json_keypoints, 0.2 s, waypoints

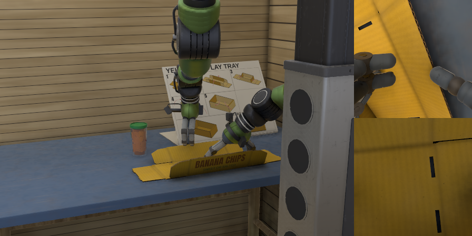R 444 -37 790, 53 -4 -85, -2 -100 3, 126, tips 0 -89 137, 12 82 142, -12 88 138. L 526 63 821, -20 13 -97, 85 -46 -23, 36, tips 0 27 129, 12 -26 131, -12 -26 131. Base. Camera -761 614 1263, 90 -36 -24, -37 -93 -1
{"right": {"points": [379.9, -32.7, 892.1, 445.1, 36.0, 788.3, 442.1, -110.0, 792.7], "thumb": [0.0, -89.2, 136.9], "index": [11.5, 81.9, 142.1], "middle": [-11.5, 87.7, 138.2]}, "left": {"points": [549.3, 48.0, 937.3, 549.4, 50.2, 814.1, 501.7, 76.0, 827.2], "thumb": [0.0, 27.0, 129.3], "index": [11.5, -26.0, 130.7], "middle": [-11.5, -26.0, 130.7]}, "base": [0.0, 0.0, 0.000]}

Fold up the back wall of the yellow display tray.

{"right": {"points": [378.6, -32.3, 874.7, 442.7, 32.7, 767.9, 440.8, -113.1, 778.1], "thumb": [0.0, -85.2, 139.5], "index": [11.5, 81.8, 142.2], "middle": [-11.5, 81.9, 141.9]}, "left": {"points": [542.1, 48.8, 938.0, 532.5, 55.6, 817.0, 500.5, 73.4, 826.5], "thumb": [0.0, 16.4, 125.5], "index": [11.5, -26.3, 130.8], "middle": [-11.5, -26.3, 130.8]}}
